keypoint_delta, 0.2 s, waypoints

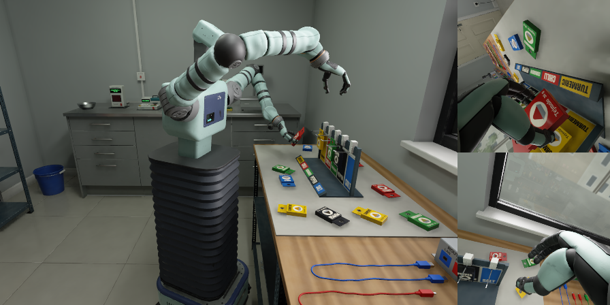R 375 107 976, 17 94 30, 90 -2 -43, 34, tips 12 16 104, 18 63 105, 3 63 105. L 358 405 1395, 89 46 -5, 19 -26 95, 51, tips 13 -8 105, 18 -71 105, 4 -71 105. Base. Camera 538, 0 33 94, 100 0 0

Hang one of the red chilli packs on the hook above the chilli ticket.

R500500500500500500500499500t500500500i500500500m500500500 L497516471510474479519462505t501488499i500508499m500505499 B500500500
